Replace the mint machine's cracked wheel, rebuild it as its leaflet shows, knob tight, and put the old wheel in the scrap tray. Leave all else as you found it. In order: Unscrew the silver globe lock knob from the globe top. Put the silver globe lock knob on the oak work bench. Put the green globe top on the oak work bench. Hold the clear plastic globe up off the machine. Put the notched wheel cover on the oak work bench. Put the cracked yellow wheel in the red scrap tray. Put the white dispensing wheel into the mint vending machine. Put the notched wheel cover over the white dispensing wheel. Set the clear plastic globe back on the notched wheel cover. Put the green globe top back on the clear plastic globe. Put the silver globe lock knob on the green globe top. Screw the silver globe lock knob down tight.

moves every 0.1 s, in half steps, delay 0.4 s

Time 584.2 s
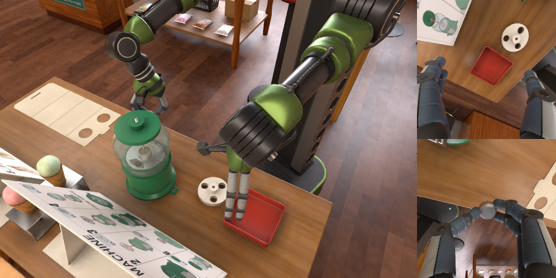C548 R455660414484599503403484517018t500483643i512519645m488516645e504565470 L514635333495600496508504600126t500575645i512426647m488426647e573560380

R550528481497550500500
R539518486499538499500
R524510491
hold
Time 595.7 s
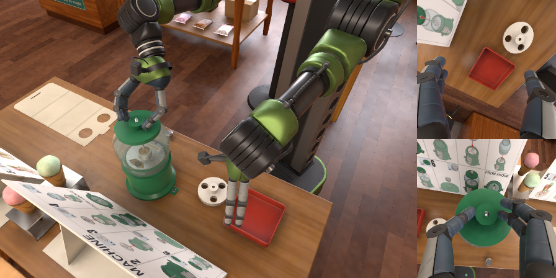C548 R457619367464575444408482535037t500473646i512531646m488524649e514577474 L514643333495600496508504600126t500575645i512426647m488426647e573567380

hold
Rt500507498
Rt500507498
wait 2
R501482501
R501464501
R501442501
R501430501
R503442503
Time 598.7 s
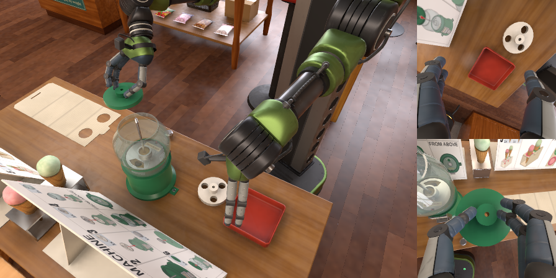C548 R439630407450575458422481559035t500475645i512531646m488523649e523583492 L514643333495600496508504600126t500575645i512426647m488426647e573567380

R493636525501524501500
R497620517503518500500
R500598511503514500500
R500570506
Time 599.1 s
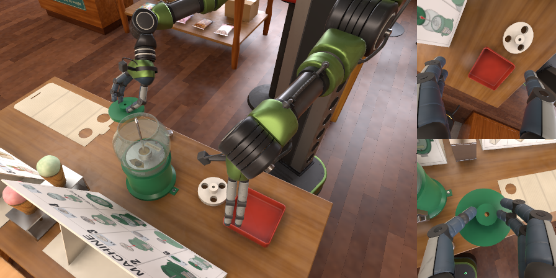C548 R435655415444576466431481570035t500475645i512531646m488523649e523583493 L514643333495600496508504600126t500575645i512426647m488426647e573567380

R503550503
R503528503
R503512503500502500500
hold
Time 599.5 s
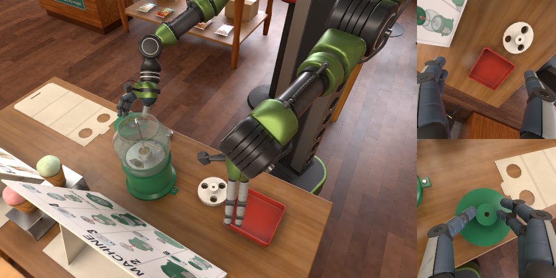C548 R435669417442576471437480575035t500475645i512531646m488523649e519581489 L514643333495600496508504600126t500575645i512426647m488426647e573567380

hold
hold
R501500501500498500500t500499500m500493498
Rt500499500m500498500
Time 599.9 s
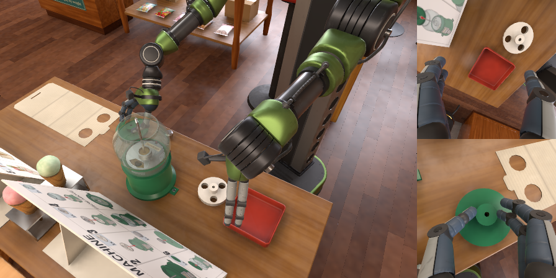C548 R435673417441576472437480575035t500475645i512531646m488523649e517581488 L514643333495600496508504600126t500575645i512426647m488426647e573567380

Ri500501500m500501500
R504494502500500500500t500499500i500503500m500503500
R515476508t500498500i500504500m500504500
R528454510499500501500t500496500i500505500m500505500
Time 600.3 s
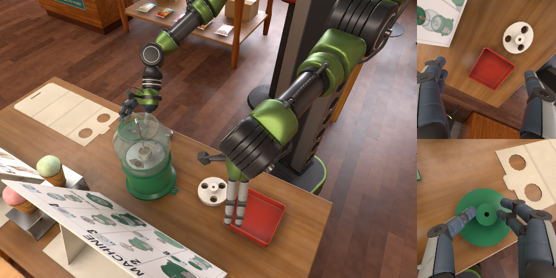C548 R435673417442576472437480575037t500473645i512531646m488523649e517581488 L514643333495600496508504600126t500575645i512426647m488426647e573567380

R544428500494492500500t500489500i500512500m500516498
R554410485489482500500t500481500i500519500m500521498
R561398466483474499500t500475500i500525500m500526498
R563394450479468501500t500473500i500527500m500526498
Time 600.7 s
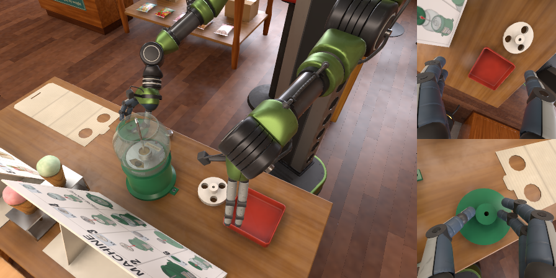C548 R436671417442576472437480575042t500471645i512534646m488527649e520582490 L514643333495600496508504600126t500575645i512426647m488426647e573567380

R565392437476464501500t500473500i500520501m500527499
R565392432476462501500t500481500i500515499m500518500
R564394427475462499500t500487499m500513499
R564396427475462499500
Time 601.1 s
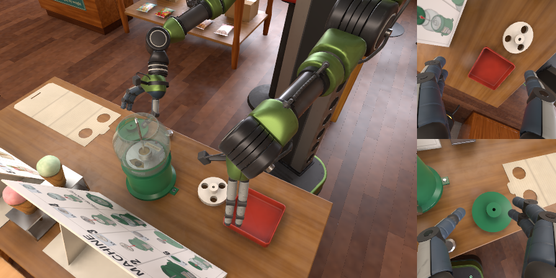C548 R445656413445574460429485569093t500446646i512559647m488553648e529583496 L514643333495600496508504600126t500575645i512426647m488426647e573567380

R562400423475462499500i500501500
R560404420476462501500m500501500
R550422424477466499500
R539444431483472499500
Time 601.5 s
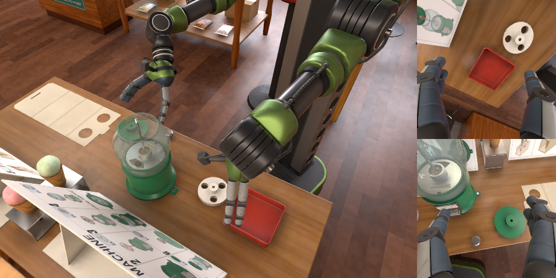C548 R455640402455567441417493555126t500426645i512574646m488573647e531584497 L514643333495600496508504600126t500575645i512426647m488426647e573567380

R524466453487482498500
hold
R506492492
hold
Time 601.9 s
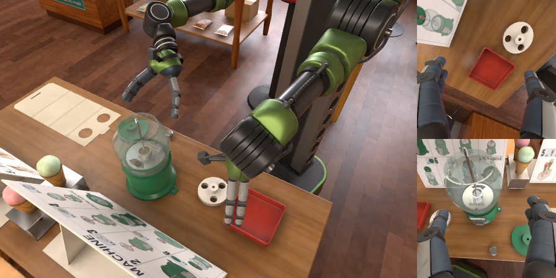C548 R463627389467560427408498540126t500425645i512574647m488574647e529583495 L514643333495600496508504600126t500575645i512426647m488426647e573567380

hold
hold
hold
Rt500495498i500505498m500505498
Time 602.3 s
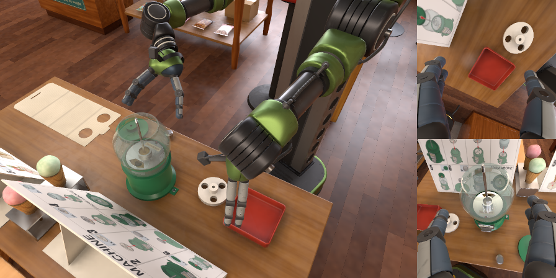C548 R465625386471558424407500536126t500425645i512574647m488574647e527583493 L514643333495600496508504600126t500575645i512426647m488426647e573567380

Rt500486493i500514493m500514493
Rt500478486i500523486m500523486
Rt500477484i500523484m500523484
Rt500484487i500517487m500517487
Rm500509493
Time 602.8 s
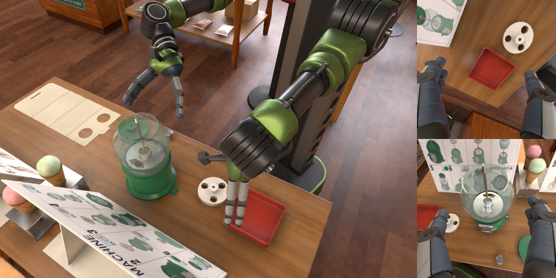C548 R464625386471558424407500536126t500420643i512578645m488579645e527583493 L514643333495600496508504600126t500575645i512426647m488426647e573567380

Rt500497497i500504497
hold
R500502497t500505503i500495503m500495503
R492520480t500506504m500494504
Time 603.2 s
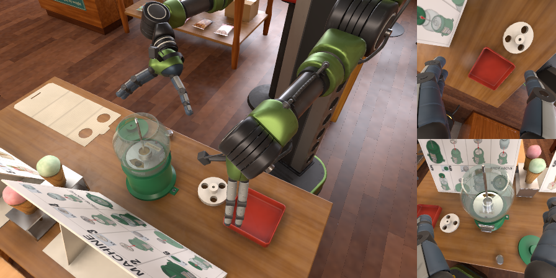C548 R465625386471558424407500536126t500399628i512600630m488600630e527583493 L514643333495600496508504600126t500575645i512426647m488426647e573567380

R485540460t500506504i500495503m500495503
R479556445t500501500i500499500m500500499
R477562440t500505504i500496503m500496503
R479558445t500501500i500498501m500497501
R483548455m500498501
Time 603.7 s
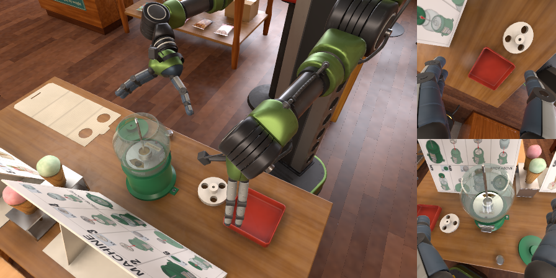C548 R464626384471558424407500536126t500403631i512597632m488598632e525583491 L514643333495600496508504600126t500575645i512426647m488426647e573567380

R489536467t500498499
R492524477
R496514487
hold
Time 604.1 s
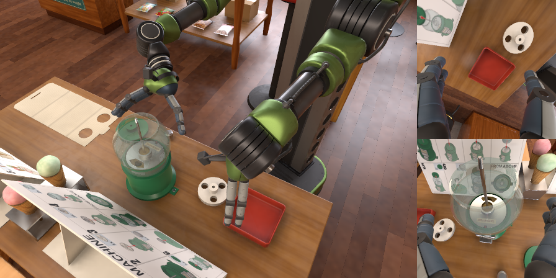C548 R460636375471558424407500536126t500406633i512594634m488594634e518580483 L514643333495600496508504600126t500575645i512426647m488426647e573567380

hold
R501500501
hold
hold
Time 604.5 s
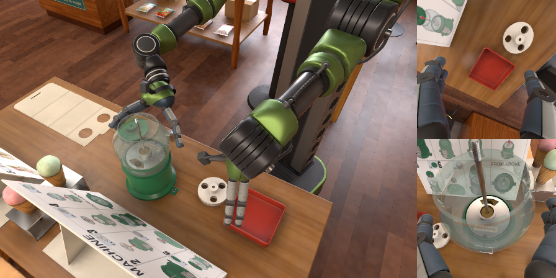C548 R459640371471558424407500536126t500404632i512594633m488594633e515579479 L514643333495600496508504600126t500575645i512426647m488426647e573567380

Rt500507504i500491506m500491506
Rt500510507i500488509m500488509
Rt500510507i500488508m500488508
Rt500512508i500487508m500487508
Rt500512507i500486506m500486506
Rt500512506i500488505m500488505
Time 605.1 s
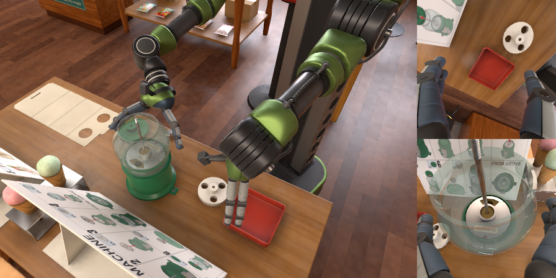C548 R459640371471558424407500536126t500407634i512591636m488591636e515579479 L514643333495600496508504600126t500575645i512426647m488426647e573567380

Rt500499499i500501499m500490502
Rt500514505i500490504m500492503
Rt500531509i500477507m500480506
Rt500546509i500466508m500469507
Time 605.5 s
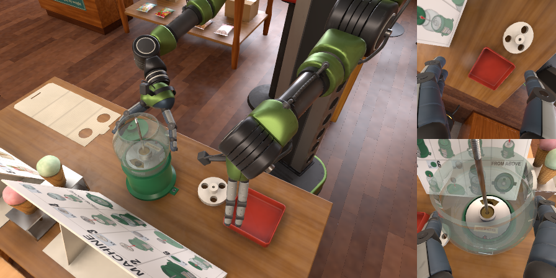C548 R459640371471558424407500536126t500419642i512579643m488576645e515579479 L514643333495600496508504600126t500575645i512426647m488426647e573567380

Ri500465508m500467507
Rt500547508i500458510m500460508
Rm500459508
Ri500457510
hold
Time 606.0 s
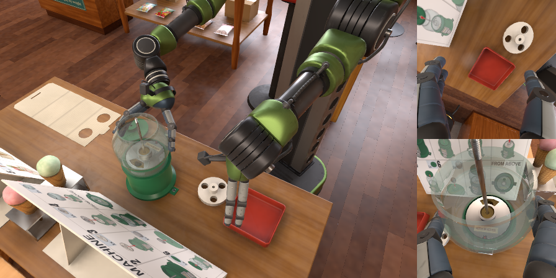C548 R459640371471558424407500536126t500424644i512578643m488576645e515579479 L514643333495600496508504600126t500575645i512426647m488426647e573567380

R500500500500498500500
hold
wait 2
R501480501
R501458501
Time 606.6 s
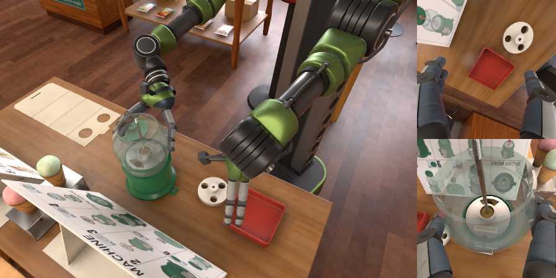C548 R459640371471558424406500535126t500424644i512578644m488575646e515579479 L514643333495600496508504600126t500575645i512426647m488426647e573567380

R500426500
R501402501
R503386503
R503378503
R503378503
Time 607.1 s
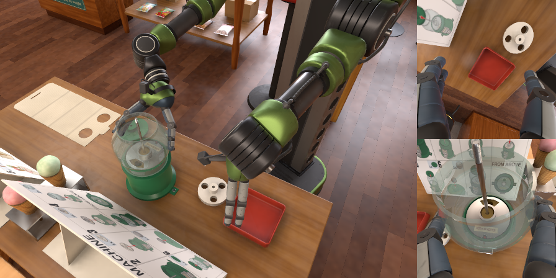C548 R459637371471558424406500535126t500424644i512578645m488575646e516579480 L514643333495600496508504600126t500575645i512426647m488426647e573567380

R501378501
R500384500
R501394501
R501424501
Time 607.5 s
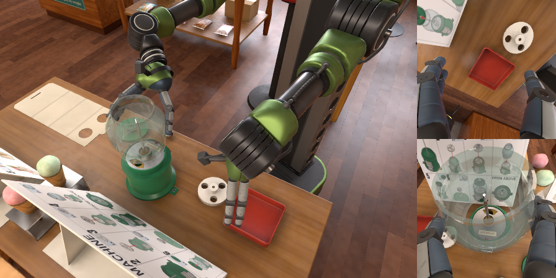C548 R459621371471558424406500535126t500424644i512578644m488575646e518580483 L514643333495600496508504600126t500575645i512426647m488426647e573567380

hold
hold
hold
hold
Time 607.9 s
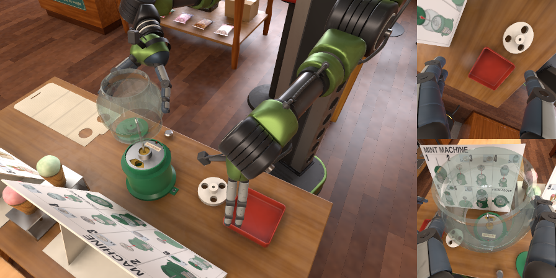C548 R459603371471558424406500535126t500424644i512578644m488575646e518580482 L514643333495600496508504600126t500575645i512426647m488426647e573567380

hold
R478494526499508501500 L479488522498498513500t500491500i500509500m500509500
R456490549499516501500 L457478542493496525500t500488500i500512500m500512500
R431488572499524501500 L435472565491494538500t500489500i500511500m500511500
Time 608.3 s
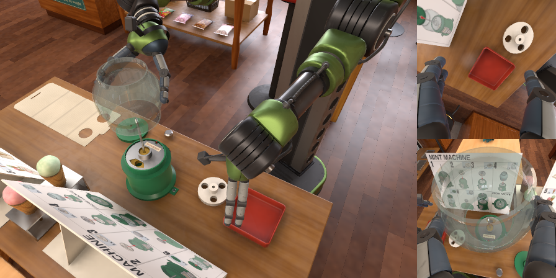C548 R459600371471558424406500535126t500424644i512578644m488575646e517580482 L514643333495600496508504600126t500575645i512426647m488426647e573567380

R419484586500526500500 L424470576491494544500t500489499i500511499m500511499
R412484593500528500500 L416474583490494548500t500489500i500511500m500511500
R410484594500530500500 L412480582490494548500t500489500i500511500m500511500
R409486593500530500500 L412484582491494549500t500488500i500512500m500512500
R409488590500530500500 L411486580491494549500t500489500i500512500m500512500
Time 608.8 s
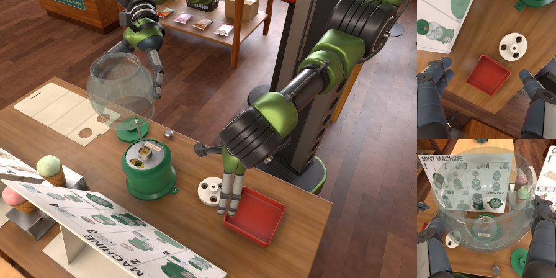C548 R452599378465557426409500542126t500424644i512578644m488575646e518581485 L507640339483598493505508600108t500563646i512438647m488438647e578572388

R409492590499530501500 L411488580491494549500t500489500i500512500m500512500
R415498587500530503500 L411492580490494551500t500488500i500512500m500512500
R429510574501526501500t500546508i500456509 L409494579490492551500t500488500i500512500m500512500
R447522557501522501500 L408498574491494549500t500499500i500501500m500501500
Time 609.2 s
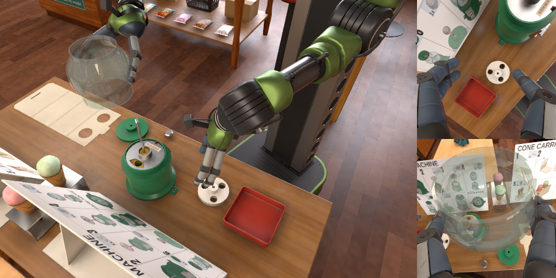C548 R435597394453558433418500557126t500424644i512578644m488575646e518581489 L491637353457589487499514599077t500548646i512454647m488454647e583577397

R469522534500514500500 L416506562491494544500t500490498i500508499m500508499
L429512547493496537500t500496500i500503500m500503500
L454512529495496527500t500489498i500508499m500508499
Lt500477493i500519496m500519496
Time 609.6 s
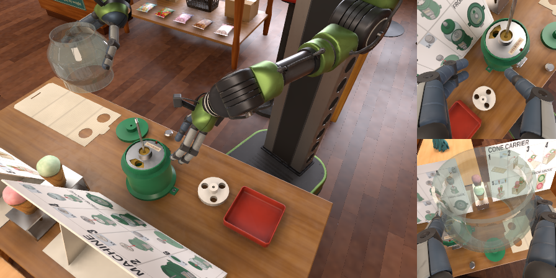C548 R423598406444558440427500568126t500423644i512578645m488574646e517581491 L476635365436574480491518598053t500536646i512466647m488466647e586580404

Lt500495499i500504499m500504499
Lt500506502i500496501m500496501
hold
hold
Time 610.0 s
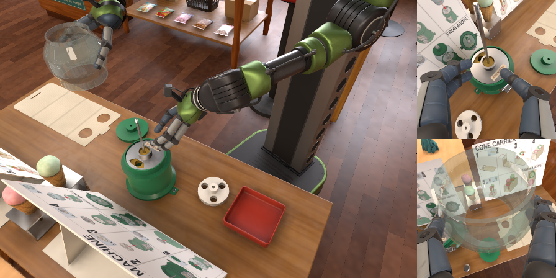C548 R421600408442557442429500571126t500423644i512578645m488574646e517581492 L467637371426563477485519597034t500525644i512474646m488474646e586580406

hold
hold
Lt500501500
L504496502
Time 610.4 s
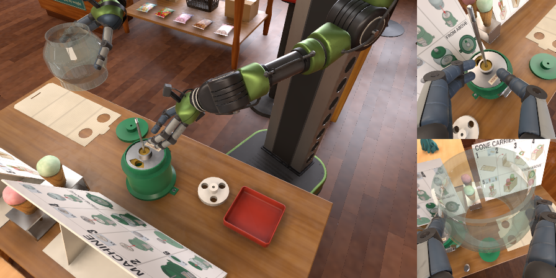C548 R421600408442557442429500571126t500423644i512578645m488574646e517581492 L466637371425562476485519597043t500530645i512470646m488470646e586580407

hold
hold
L503498500
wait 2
L485520492
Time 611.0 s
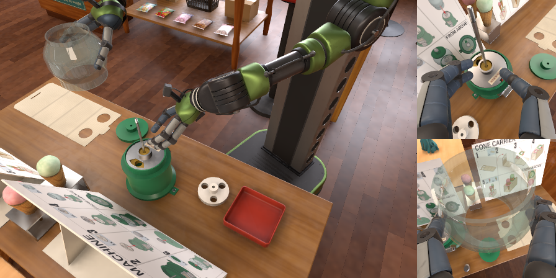C548 R421600408442557442429500571126t500423644i512578645m488574646e517581492 L466637371425562476485519597044t500531645i512470647m488470647e586580407

L468540486
L458550481
R503498500 L460546483
L469536488
L478526491
L489516497
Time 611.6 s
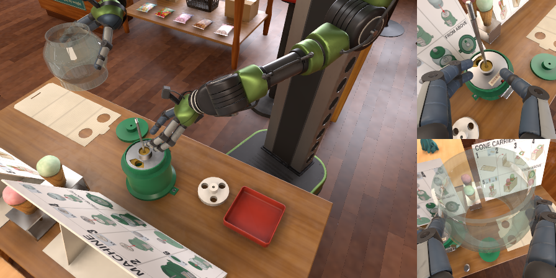C548 R421600408442557442429500571126t500423644i512578645m488574646e517581492 L463641369425562476485519597044t500531645i512470647m488470647e581578404

hold
L500502500
hold
hold
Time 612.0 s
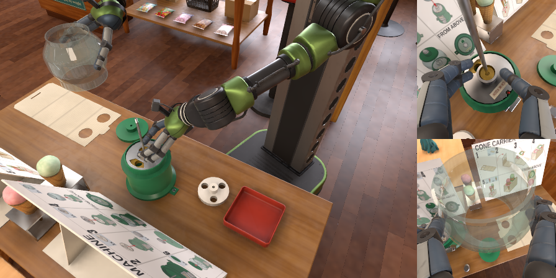C548 R421600408442557442429500571126t500423644i512578645m488574646e517582492 L458646368425562476485519597044t500531645i512470647m488470647e574575400

hold
Lt500495500m500508500
Lm500505502
Lt500495500m500506502
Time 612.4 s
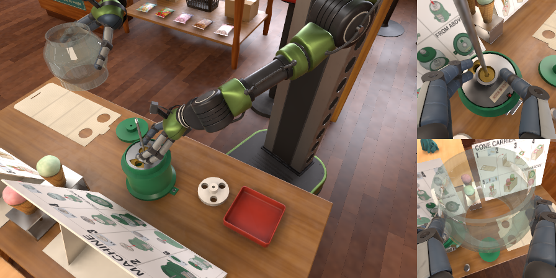C548 R421600408442557442429500571126t500423644i512578645m488574646e517582492 L458647368425562476485519597044t500531645i512470647m488470647e573574400

Lm500507501
Lm500509499
Lm500510499
Lt500498500m500509498
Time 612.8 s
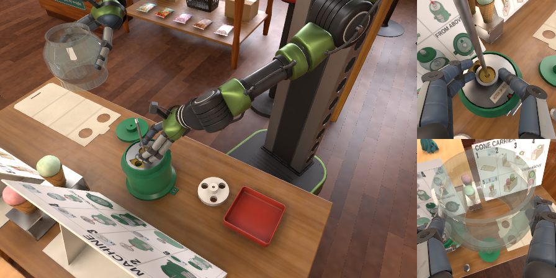C548 R421600408442557442429500571126t500423644i512578645m488574646e517582492 L458647367425562476485519597037t500527645i512470647m488475648e573574400

Rt500545508i500455508m500461506 Lt500496499
Lt500494499m500508498
Lt500492498
Lt500491498
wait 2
L503482500
L503462500
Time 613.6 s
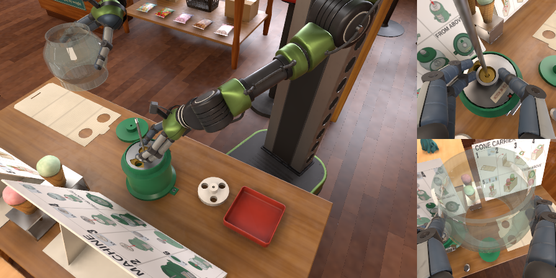C548 R421600408442557442429500571126t500423644i512577645m488574646e517582492 L458647368425562476485519597035t500526646i512470647m488478649e573574400

L503434500
L503414500
L501398501
L501390501
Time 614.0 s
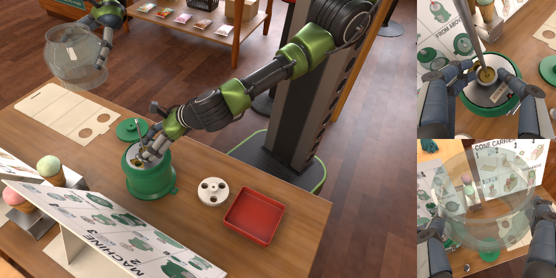C548 R421600408442557442429500571126t500423644i512577645m488574646e517582492 L458645367425562476485519597035t500525646i512470647m488478649e574575400

L501388501
L503388500
L503394500
L503404500
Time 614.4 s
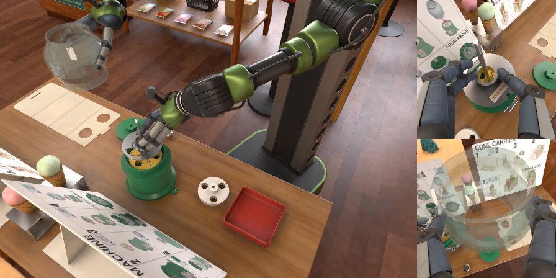C548 R421600408442557442429500571126t500423644i512577645m488574646e517582492 L458632368425562477485519597035t500525646i512470647m488477649e578577403

L503430500
hold
hold
hold
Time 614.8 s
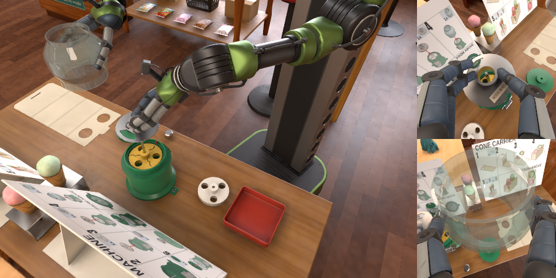C548 R421600408442557442429500571126t500423644i512577645m488574646e517582492 L457615368425562476485519597035t500525646i512470647m488477649e579577403

hold
hold
L535490517500498500500
L567486531
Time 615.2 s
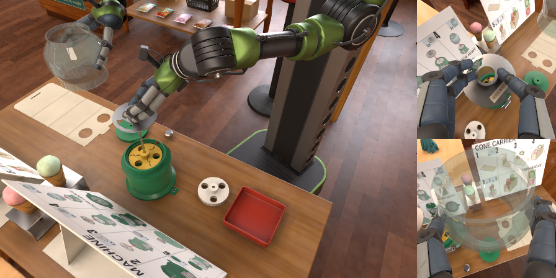C548 R421600408442557442429500571126t500423644i512577645m488574646e517582492 L457610367425562476485519597035t500525646i512470647m488477649e579577403

L599494548499496499500
L613510554499494499500
L614536555499494499500
L608562552499494499500
L596586545499494499500
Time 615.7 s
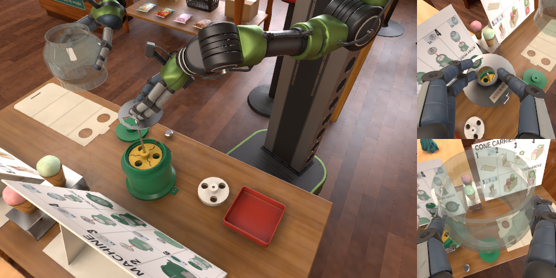C548 R421600408442557442429500571126t500423644i512577645m488574646e517582492 L465609371425562476484519597035t500525646i512470647m488477649e586580407

L583602540499494499500
L571614532499494499500
L563622529499494499500
L554628526499492499500
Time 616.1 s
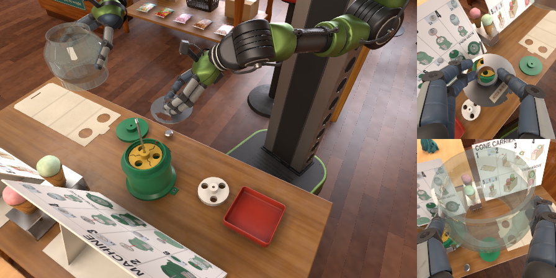C548 R421600408442557442429500571126t500423644i512577645m488574646e517581492 L483619379427562472481520596035t500525646i512470647m488477649e603584416

L546632523
L539634518501494499500
L532634514500494497500
L526632511500494497500
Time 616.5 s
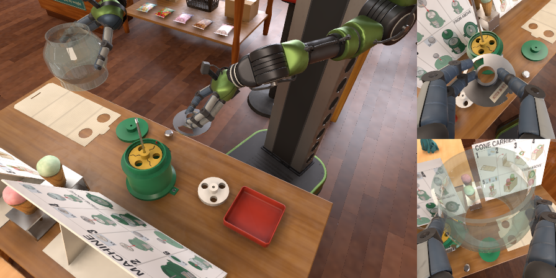C548 R421600408442557442429500571126t500423644i512577645m488574646e517581492 L491635383428563470478521595035t500525646i512470647m488477649e612584420

L519626509499494499500
L514608506499494499500
L510588505
L506562503
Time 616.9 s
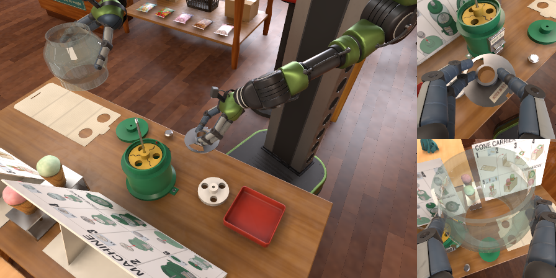C548 R421600408442557442429500571126t500423644i512577645m488574646e517581492 L496656386430564468475521595035t500525646i512470647m488477649e612584420

L506544503
L504526502
hold
hold
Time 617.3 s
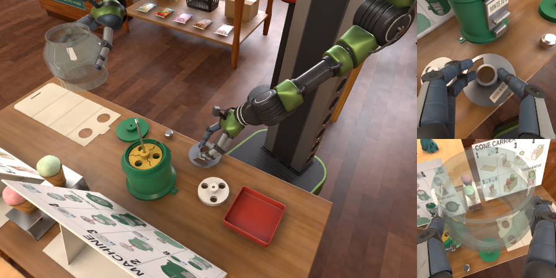C548 R421600408442557442429500571126t500423644i512577645m488574646e517581492 L498672386431564465473522594035t500525646i512470647m488477649e607584418

hold
hold
L501500501500498500500t500501500m500507498
Lt500501500m500502500
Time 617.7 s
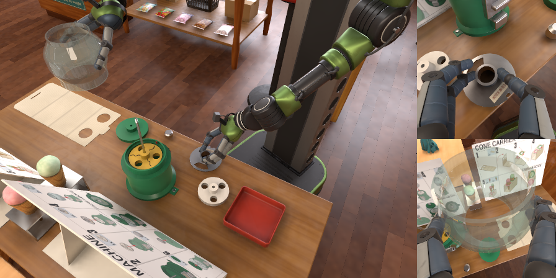C548 R421600408442557442429500571126t500423644i512577645m488574646e517581492 L498675386431564465473522594035t500525646i512470647m488477649e605584417

Li500499500m500499500
L504496502500500500500t500501500i500497500m500497500
L514482506500502500500t500502500i500496500m500496500
L524462511t500504500i500495500m500495500
L518438508i500497500m500491498
L501422499500504500500i500501500m500494498
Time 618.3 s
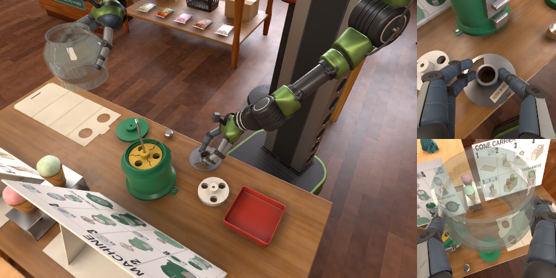C548 R421600408442557442429500571126t500423644i512577645m488574646e517581492 L498675387432564465472522594038t500527646i512469647m488476649e604584417

L469412485500506500500i500504500m500497498
L443408471500508500500m500500499
Rt500544508i500454508 L425408463500508500500i500503500m500501499
L417410457500508497500i500502500
